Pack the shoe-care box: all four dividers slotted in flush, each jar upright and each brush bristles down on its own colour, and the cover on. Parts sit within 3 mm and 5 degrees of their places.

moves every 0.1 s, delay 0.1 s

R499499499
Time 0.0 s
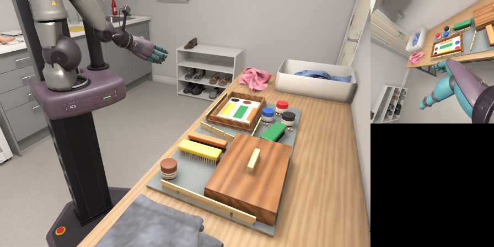C531 R463566522525533591587534464096t515488623i521606624m504606625r487607622l472604602e392467452

hold
Ri501500500r500489501l500498501
R499500499i502500500m501500500r500458494l502476507
Ri502500500m502500500r502437467l506446496
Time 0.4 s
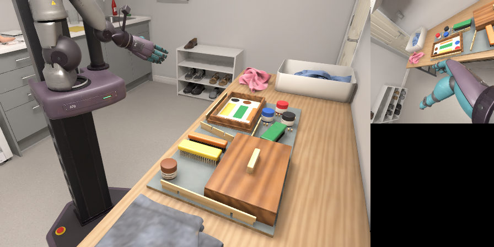C531 R463566522525533591587534464096t515488623i522605624m504606625r487590622l472598605e392467452

Rr503449447l507439468
Rr502476456l505461455
Rl501489465
Rr500500496l500501484
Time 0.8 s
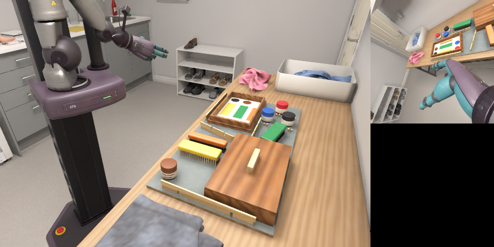C531 R463566522525533591587534464096t515488623i523606624m506606625r490539571l479538566e392467452

Rr500500498l500501494
Rr500501496l501500497 B500504500
B498514500
Rr500500498 B496529500
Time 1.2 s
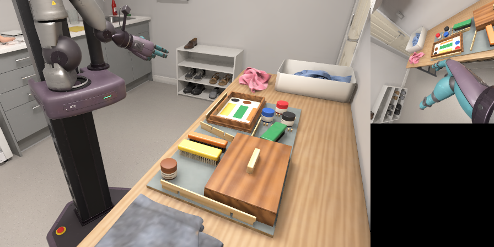C531 R464566523525533591587534464096t515488623i523606624m506606625r490540567l479539560e394467454

Rr500500499 B495542500
B494552500
B494558499
B493560499
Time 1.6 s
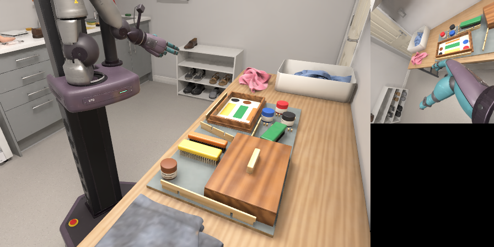C531 R479566539525533591587534464096t515488623i523606624m506606625r490540566l479539560e408467469

B493559500
B494553500
B495544500
B496533500
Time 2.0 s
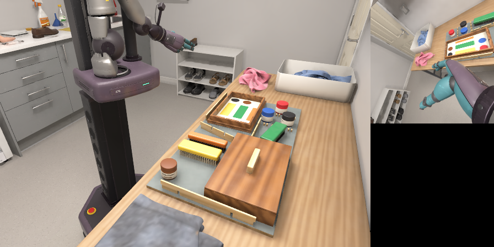C531 R496566556525533591587534464096t515488623i523606624m506606625r490540566l479539560e424467486

B498520500
hold
hold
hold
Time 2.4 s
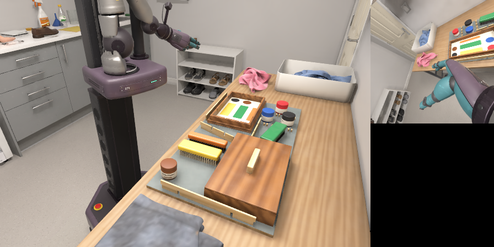C531 R499566559525533591587534464096t515488623i523606624m506606625r490540566l479539560e427467489

hold
hold
hold
hold
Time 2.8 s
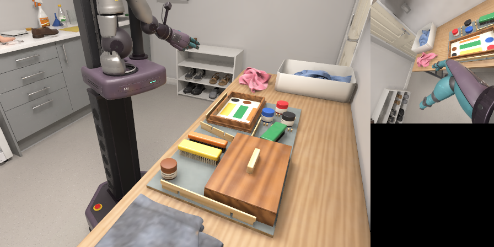C531 R499566559525533591587534464096t515488623i523606624m506606625r490540566l479539560e428467490

hold
R507505488496499501500t500502501i500497501m500499500
R517511476491497502500t500511503i500492503m500494501r500501498l500500498
R527517461485496503500t500504501i500494501m500495500r500501500l500500499
R534522451481495503500t500506501i500496500m500496500
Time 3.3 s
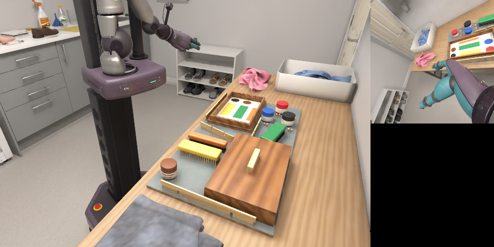C531 R502568555523538590587533464094t515493625i523601626m506603626r490540565l479539559e429467490

R537524445478495504500i501501499m500496500r500500501l500500501
R539526442477494504500t500508500i501498498m500490500
R539527441476495505500t500503500i501497498m500496500
R539527441476495505500t500507499m501492499
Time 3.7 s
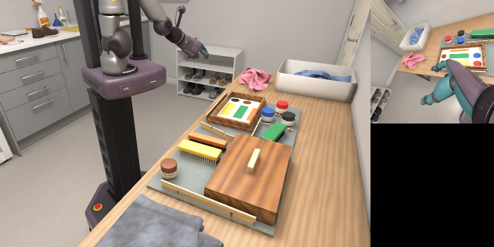C531 R515578536515561578588528462078t515500625i524593626m506594626r490540566l478539560e436467490

R539527441476495505500t500502500i500494499
R540526442476495504500t500508500i500492500m500490500
R540526442476496504500i500497500m500497500
R539526443476496504500t500517499i499494500m500493499r500500497l501500498
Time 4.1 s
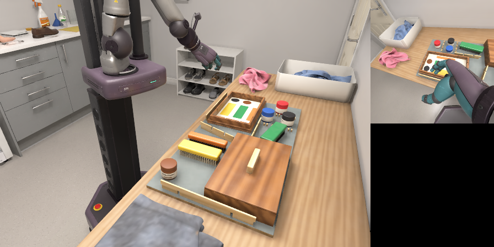C531 R526587520508577563589524460066t515506625i524586626m506587625r490540566l478539560e449469487

R538526445477497505500t500506499i500495500m500495500r500499500l501500500e542515466
R537525447477497505500t500504500i500492500m500492501e541518460
R538524447478498505500t500502500m500496501r500500501l500500501e540520462
R538524447477498504500t500507500i500492500m500493500e540522471
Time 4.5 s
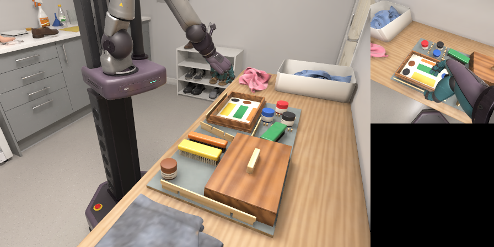C531 R538596501501591542589518458050t515514624i524580626m506580625r490540566l479539559e463474475

R539526446477498505500t500504499i500497499m500497499e542524480
R539527446476498505500t501515498i499492499m500491498r500501498l500501498e543526486
R539528446476498505500t500505500i500495500m500493500r500500501l501500500
R539528446476499505500t500509501i500490501m500489501r500500501l500500501
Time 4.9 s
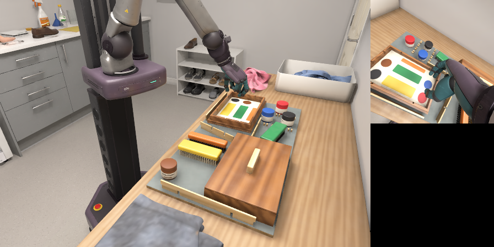C531 R550605483494598518589513457032t516525623i523572625m506572624r490541565l479540559e476482469

R539528447476499505500t499506501i501490500m500490501
R537527449477499505500t500506499i500497499m500497499r500500499l500500499
R530527458481499504500t500501500i500497500m500497500r500500499l501500500
R521526470486500503500t501507498i499496499m500495499l500500499
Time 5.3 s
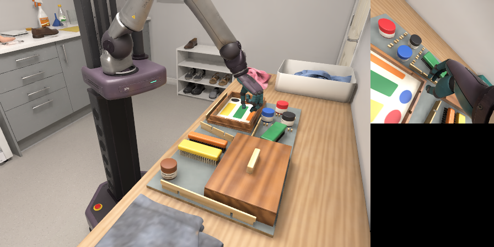C531 R562614465488599493589508455016t515532624i524564625m506563625r490540566l479539559e489493468

R512519483t502521492i498487496m499488495r500500498l500500498
R505511493t500501500i500499500m500499500r500500501l500500501
R501504497498500500500t501509497i500495499m500496498r500500499l500500499
Rt499491504i501505502m500504503r500500501l500500501
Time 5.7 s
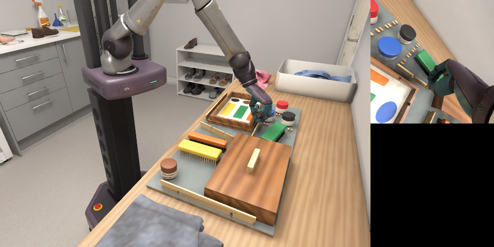C531 R566620459486598484589506454002t516541622i523558624m506557623r490540565l479539559e494497469

Rt501507498i500497499m500496499r500500499l500500499
Rt499491503i501504501m500504502r500500501l501500501
hold
hold
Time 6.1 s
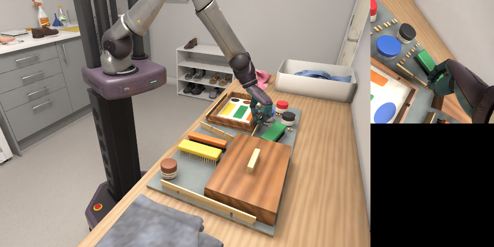C531 R567620459486598484589506454003t516540623i524558624m506557624r490540565l479539559e494497469

Ri500501501
hold
R498498501
hold
hold
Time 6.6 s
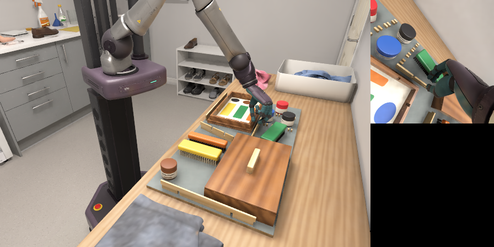C531 R566620459486598484589506454011t515534624i524560625m506560625r490540566l479539559e494497469

hold
R498507500
R498515499
R498522499
R499524499e513517498
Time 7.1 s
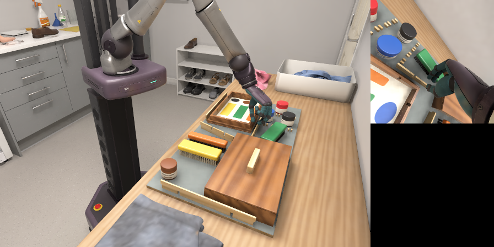C531 R566623459486598484589506454011t515534624i524560625m506560625r490540566l479539559e496499469

R499521499
R499517500
R499510500
hold
